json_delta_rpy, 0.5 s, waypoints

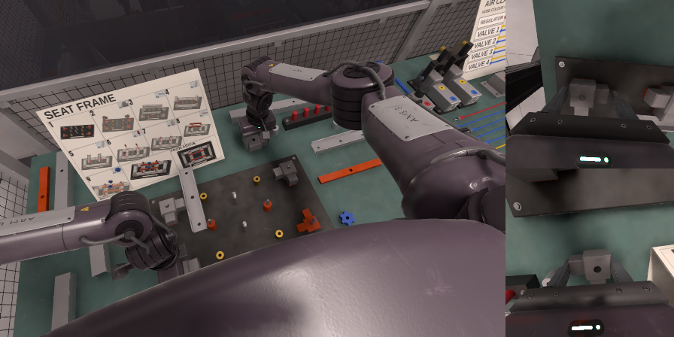R 592 -210 7, 0 0 -100, 0 100 0, 68. L 278 121 35, 0 0 -100, 100 0 0, 81. Base. Head -20 60. Camera 121 -23 707, 47 -17 -87, -34 -94 0

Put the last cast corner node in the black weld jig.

{"right": {"position": {"x": -46.6, "y": -7.6, "z": 54.6}, "rotation": {"roll": -0.1, "pitch": 0.0, "yaw": 13.0}, "grip": 0.53}, "left": {"position": {"x": 16.8, "y": 16.7, "z": 38.8}, "rotation": {"roll": -0.1, "pitch": 0.0, "yaw": 4.8}, "grip": 0.57}, "base": {"forward": 0.0, "left": 0.1, "turn_left": 0.0}}
